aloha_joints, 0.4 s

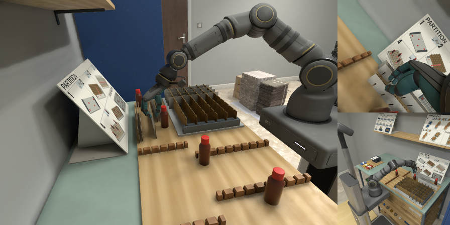R joints 46 46 43 82 -29 29 -6, 617 -112 92, -1 0 -100, 99 10 -1, 12, tips 13 27 105, 18 51 105, 3 51 105. Torso joints 583. Base. Camera 662 514 402, -15 -89 -44, -98 19 -5
[0.794, 0.807, 0.750, 1.427, -0.510, 0.498, -0.103, 0.15, 0.013, 0.027, 0.105, 0.018, 0.051, 0.105, 0.003, 0.051, 0.105, 0.583, 0.000, 0.000, 0.000]

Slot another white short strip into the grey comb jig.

[0.786, 0.847, 0.725, 1.439, -0.525, 0.449, -0.113, 0.15, 0.013, 0.026, 0.104, 0.018, 0.051, 0.105, 0.003, 0.051, 0.105, 0.583, 0.000, 0.000, 0.000]
